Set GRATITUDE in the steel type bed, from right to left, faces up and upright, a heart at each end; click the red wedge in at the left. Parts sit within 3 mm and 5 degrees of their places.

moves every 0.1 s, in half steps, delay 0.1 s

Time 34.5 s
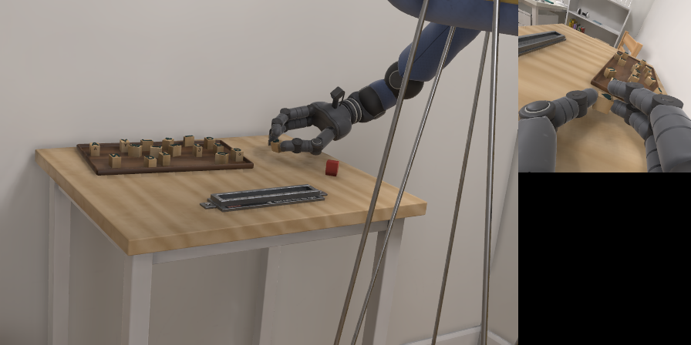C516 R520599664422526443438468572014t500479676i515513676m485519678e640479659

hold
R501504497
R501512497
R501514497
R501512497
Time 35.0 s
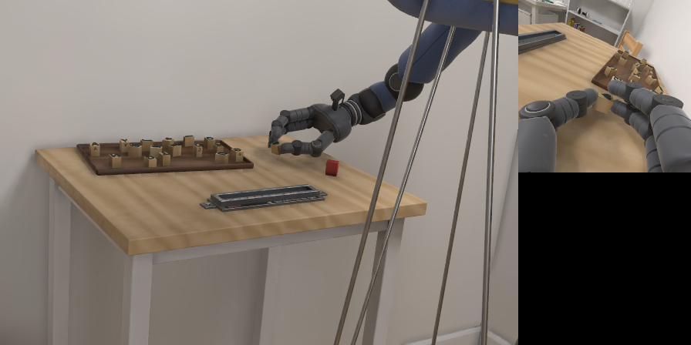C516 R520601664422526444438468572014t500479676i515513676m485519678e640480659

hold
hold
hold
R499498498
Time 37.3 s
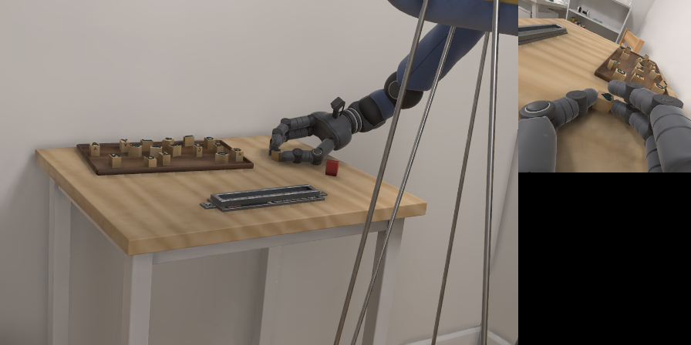C516 R520605664422526444438468572014t500479676i515513676m485519678e638483658

Rt500503499m500496499
Rt500501500m500499500
Rt500498500i500502500m500502500
Rt500497500i500503500m500503500
Rt500496500i500505500m500504500
Rt500496500i500505500m500504500
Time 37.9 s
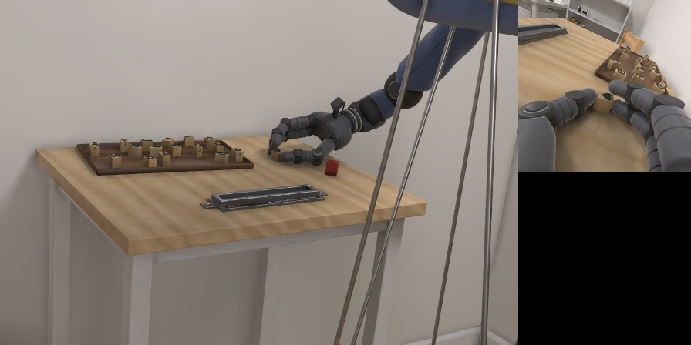C516 R520605664422526444438468572019t500477676i515515676m485521678e638483658

Ri500508501m500504500
Ri500507501
Ri500506501
Ri500504501
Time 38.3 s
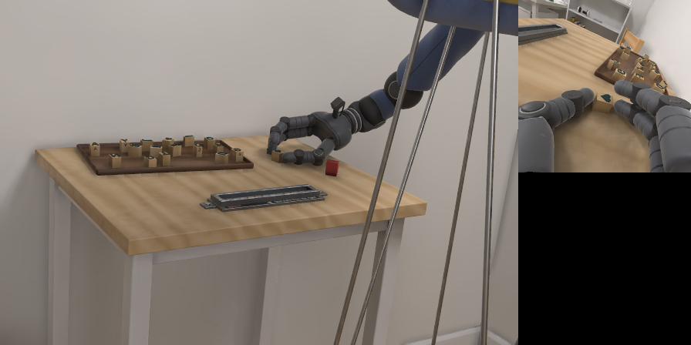C516 R520605664422526444438468572028t500473676i515523677m485525678e638483658

Rt500499501
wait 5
R502492499
R502484499
R501476497
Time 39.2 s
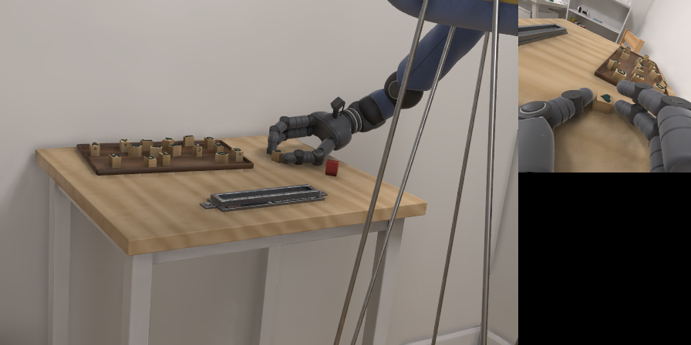C516 R520605664422526444438468572031t500472677i515526678m485526678e639483658

R501470497
R501466497
R501466497
R500476496
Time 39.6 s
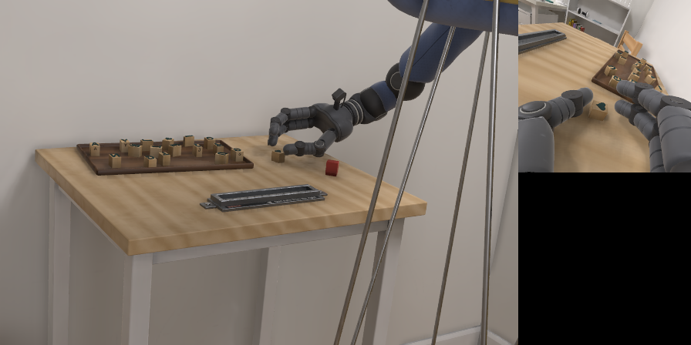C516 R521599664421526444438468572031t500472677i515526678m485526678e641479659

R501488497
hold
hold
R499496498506498494500t500502500i500498501m500498500
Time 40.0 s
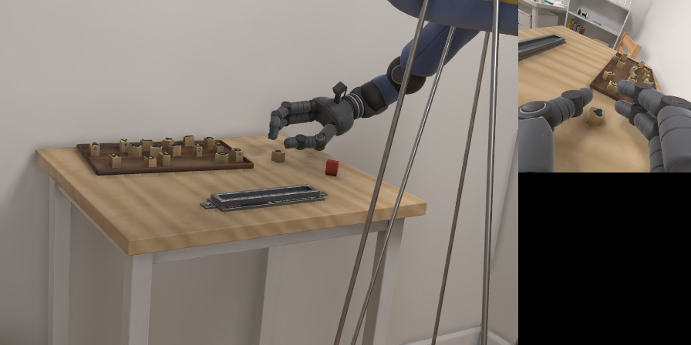C516 R520596664422526444438468572031t500472677i515526678m485526678e642477659

R496494497513496486500t500504499i500499500
R493490495522492477500t500502500m500499500
R493490490527488470500i500499500e492446520
R498490492525490471500e498464513
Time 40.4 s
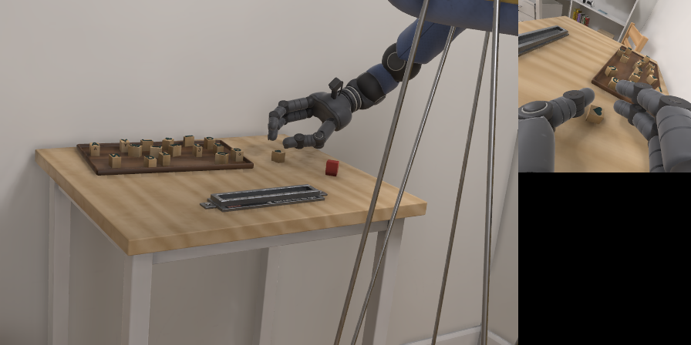C516 R519596664426538444433468567027t500475676i515524678m485524678e641469662

R502492492518492479500
R501494497510494488500
hold
hold
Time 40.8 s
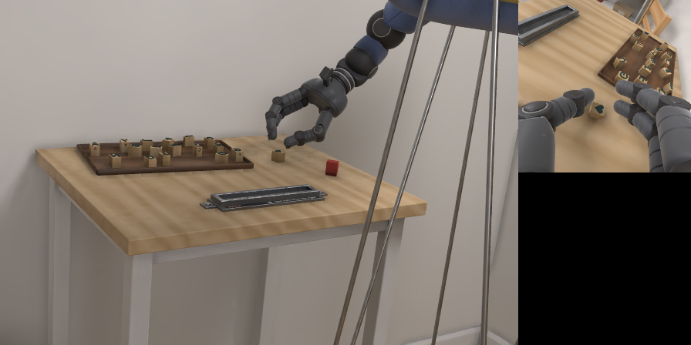C516 R519596663436556447425471560027t500475677i515524678m485524678e642463664

hold
hold
hold
R500504496500502500500
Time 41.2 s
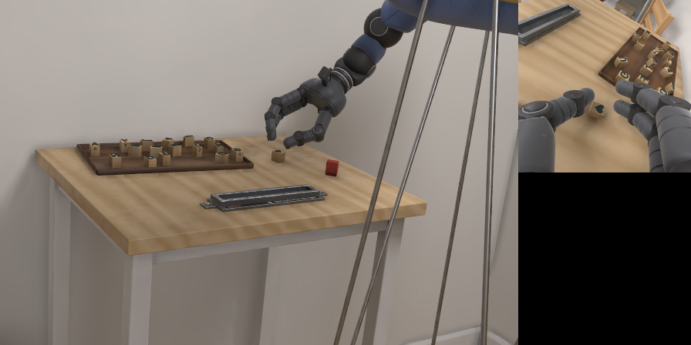C516 R519596663437556446425472559027t500475677i515524678m485524678e641463664

R498512496
R499522498501502502500
R500526500501502502500
R501524497500502500500
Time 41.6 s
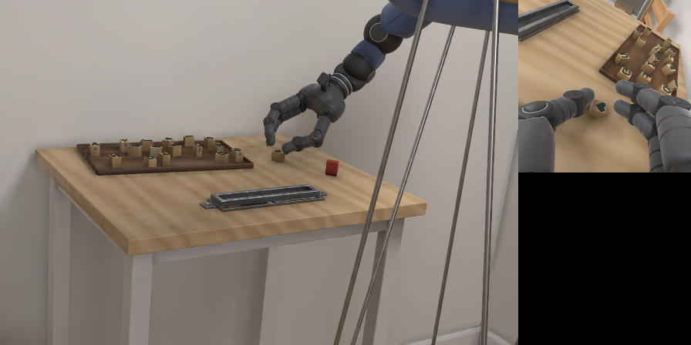C516 R519600664436556447425471560027t500475677i515524678m485524678e640465664

R500516496
R501508497
hold
hold
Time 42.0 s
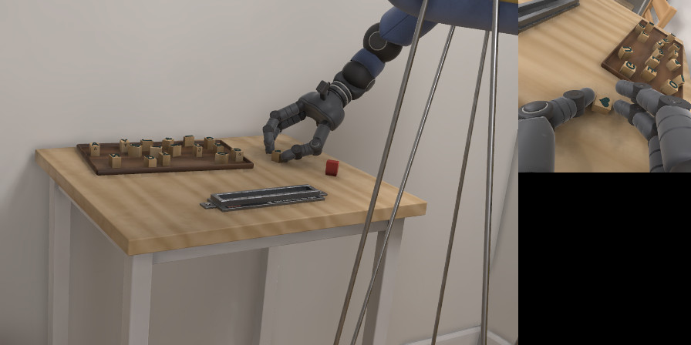C516 R519604663436555447426471561027t500475677i515524678m485524678e639468664

hold
Rt500506500i500495500m500495500
hold
Rt500506500i500495500
Rt500502500i500495500m500499500
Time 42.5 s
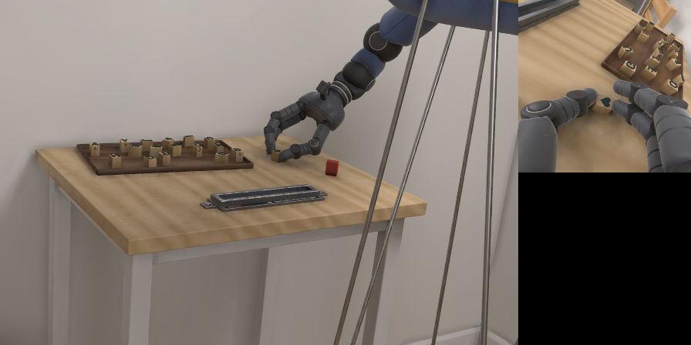C516 R519604663436556447426471561019t500479677i515520678m485521678e639468664

Rt500502499i500499500m500498500
Rt500505498i500498499m500496499
Rt500508497i500497498m500493498
Ri500496498
